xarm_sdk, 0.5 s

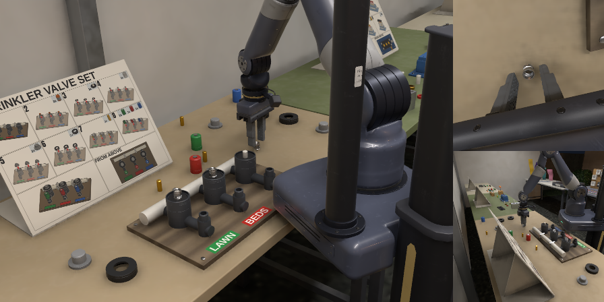R 472 44 31, 0 0 -100, -45 89 -1, 34. Base. Camera -694 640 646, 82 -36 -44, -42 -91 -5
arm.set_servo_cartesian([472.5, 44.3, 30.8, -179.6, 0.1, -153.1])
arm.set_gripper_position(259)
base.move(0.0, 0.0, 0.0)

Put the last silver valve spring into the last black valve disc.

arm.set_servo_cartesian([472.7, 44.5, 20.2, -180.0, 0.4, -153.1])
arm.set_gripper_position(105)
base.move(0.2, -0.2, 0.0)
